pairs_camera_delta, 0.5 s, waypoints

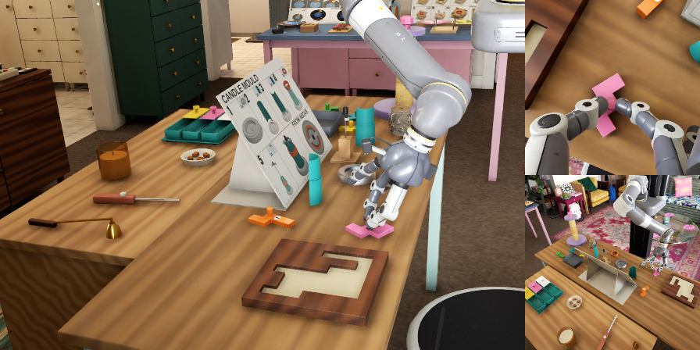R 227 84 1269, -42 81 41, -3 -46 89, 8, tips 0 -18 175, 30 120 161, 0 13 177, -30 117 164. Base. Camera 613, -6 -92 -38

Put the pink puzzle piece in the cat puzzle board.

position x=+2 y=-40 z=-21 rotation rx=-0.3 ry=-7.7 rz=-3.3 grip=-8 thumb thumb_x=+0 thumb_y=+13 thumb_z=-5 index index_x=+0 index_y=-15 index_z=+11 middle middle_x=+0 middle_y=-19 middle_z=-8 ring ring_x=+0 ring_y=-13 ring_z=+9 | base forward=+0 left=+0 turn_left=+0.1
